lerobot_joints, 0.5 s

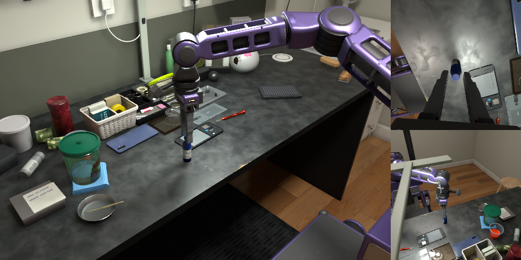R joints -164 -67 -106 77 -64 81 166, 575 208 88, 0 0 -100, 93 -36 0, 28. Torso joints 9. Camera -25 716 614, 62 -56 -54, -67 -74 0
{"j1.pos": -163.8, "j2.pos": -67.2, "j3.pos": -105.7, "j4.pos": 77.0, "j5.pos": -64.0, "j6.pos": 81.1, "j7.pos": 166.5, "grip.pos": 35, "t1.pos": 9.3}

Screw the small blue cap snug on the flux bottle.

{"j1.pos": -163.3, "j2.pos": -68.7, "j3.pos": -103.5, "j4.pos": 77.1, "j5.pos": -66.1, "j6.pos": 82.5, "j7.pos": 143.2, "grip.pos": 35, "t1.pos": 9.6}
